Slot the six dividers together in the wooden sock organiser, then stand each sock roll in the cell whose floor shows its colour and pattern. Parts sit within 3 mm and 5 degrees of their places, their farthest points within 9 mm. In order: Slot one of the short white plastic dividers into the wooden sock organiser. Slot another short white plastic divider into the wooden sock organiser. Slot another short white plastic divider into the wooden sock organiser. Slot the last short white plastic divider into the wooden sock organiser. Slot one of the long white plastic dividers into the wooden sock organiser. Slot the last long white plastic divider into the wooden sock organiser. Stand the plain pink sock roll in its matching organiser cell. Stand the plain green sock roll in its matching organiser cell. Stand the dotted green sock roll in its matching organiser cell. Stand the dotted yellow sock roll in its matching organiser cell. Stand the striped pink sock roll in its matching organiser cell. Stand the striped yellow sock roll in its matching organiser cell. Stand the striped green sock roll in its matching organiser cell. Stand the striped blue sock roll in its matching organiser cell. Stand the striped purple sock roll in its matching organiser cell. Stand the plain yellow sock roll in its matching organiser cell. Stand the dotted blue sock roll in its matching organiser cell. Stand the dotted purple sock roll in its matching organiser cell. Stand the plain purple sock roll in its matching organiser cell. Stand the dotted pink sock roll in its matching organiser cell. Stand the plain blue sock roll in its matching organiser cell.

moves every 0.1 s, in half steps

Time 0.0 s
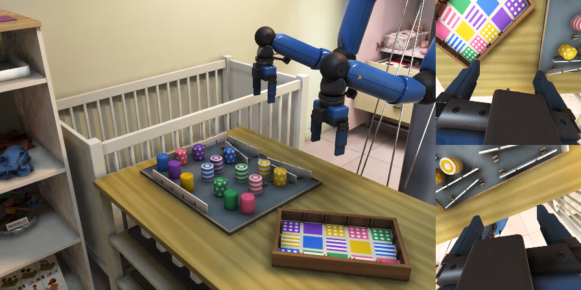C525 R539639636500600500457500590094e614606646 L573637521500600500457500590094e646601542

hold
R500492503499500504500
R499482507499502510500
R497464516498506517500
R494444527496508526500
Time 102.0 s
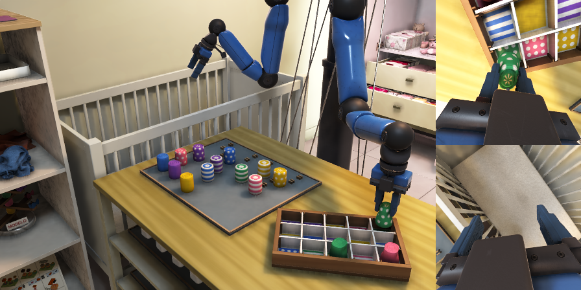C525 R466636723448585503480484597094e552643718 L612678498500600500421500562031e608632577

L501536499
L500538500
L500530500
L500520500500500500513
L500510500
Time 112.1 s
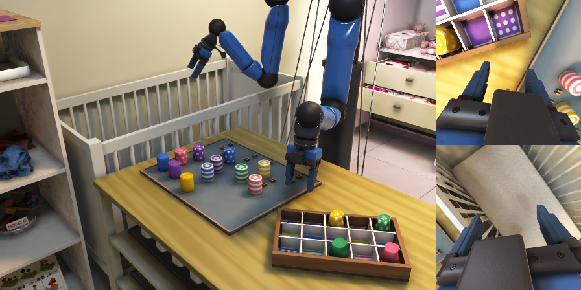C525 R466636723448585503480484597094e552643718 L556674529491599488421500562062e597642604

L428500575
L429500576
L428502575
L428504575
L435510570
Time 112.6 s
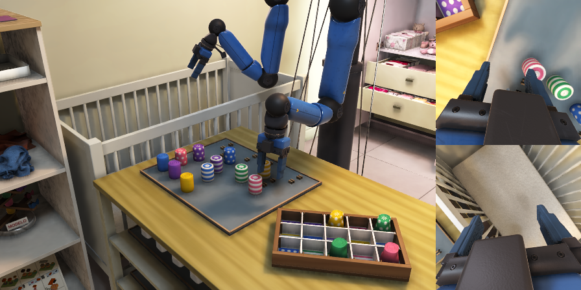C525 R466636723448585503480484597094e552643718 L535675552491599488421501562062e595642611

L443516561
L461520540
L480520520
L493512507
L499504501
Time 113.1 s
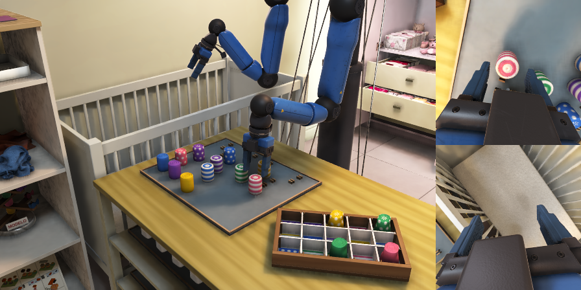C525 R465636723448585503480484597094e552643718 L525679562491599488421500562062e594642613

hold
hold
L500518497
L501536496
L501540499
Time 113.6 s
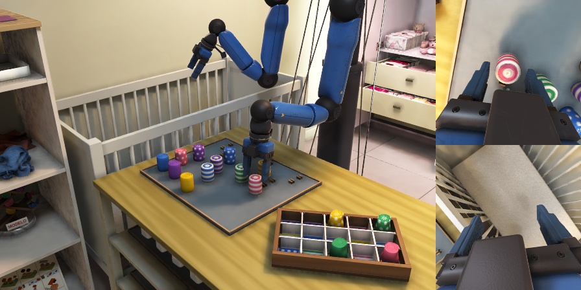C525 R466636723448585503480484597094e552643718 L525685562491599488422500562062e595643613

L500532500500500500468
L500520500
hold
hold
hold
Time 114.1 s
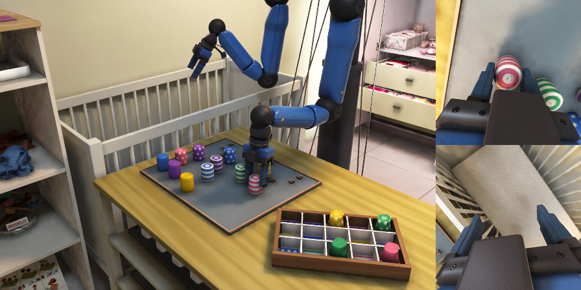C525 R466636723448585503480484597094e552643718 L525688562491599488422500562039e596643613

hold
hold
hold
hold
L500486500
L501470499
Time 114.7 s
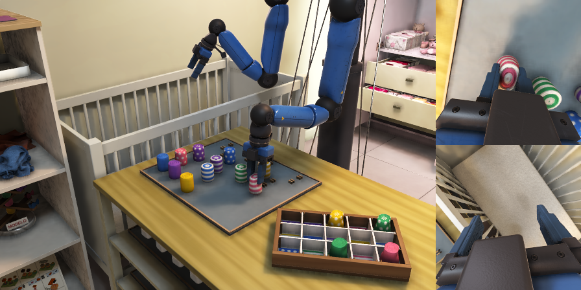C525 R466636723448585503480484597094e552643718 L525687562491599488422500562030e596643613

L509446490
L517428475
L531434453
L547450432
L555468420
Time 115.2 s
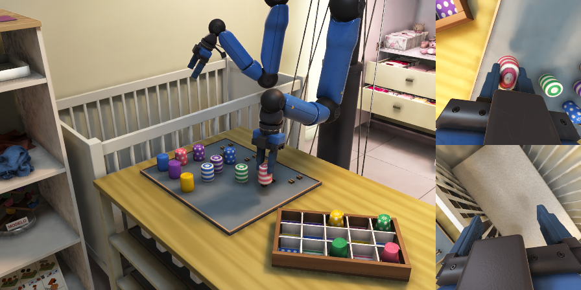C525 R465636723448585503480484597094e552643718 L534671549490599489422500562030e593642609

L557482415
L562494413
L562498413
L559500413
L559500413
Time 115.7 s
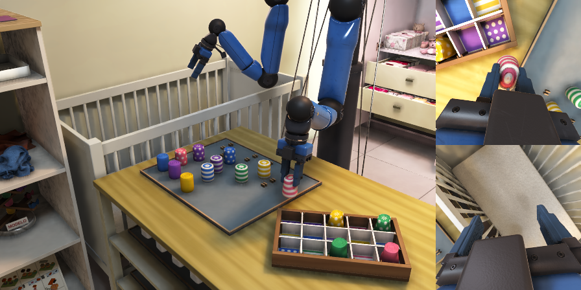C525 R466636723448585503480484597094e552643718 L551669525490599489422499562030e593640598

L560500414
L560498414
L560498412
L560500412
L560500414
